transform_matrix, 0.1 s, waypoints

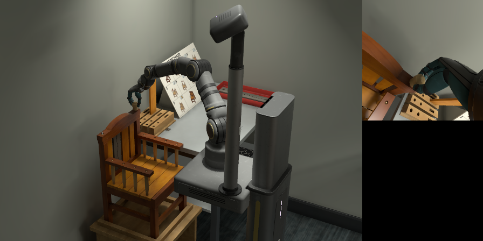R 610 -198 526, -1 -2 -100, 99 -11 0, 22, tips 12 22 105, 17 58 106, 3 56 106. Base. Camera -818 1865 1782, 44 -77 -47, -87 -50 0
matrix: 0.112 0.994 -0.007 0.610 0.993 -0.112 -0.024 -0.198 -0.024 -0.005 -1.000 0.526; gripper: 0.022; thumb: 0.012 0.022 0.105; index: 0.017 0.058 0.106; middle: 0.003 0.056 0.106
base: 0.000 0.000 0.000

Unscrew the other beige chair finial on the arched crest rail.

matrix: -0.551 0.835 0.002 0.612 0.835 0.551 -0.004 -0.199 -0.004 -0.001 -1.000 0.526; gripper: 0.009; thumb: 0.014 0.033 0.102; index: 0.017 0.047 0.103; middle: 0.004 0.051 0.104
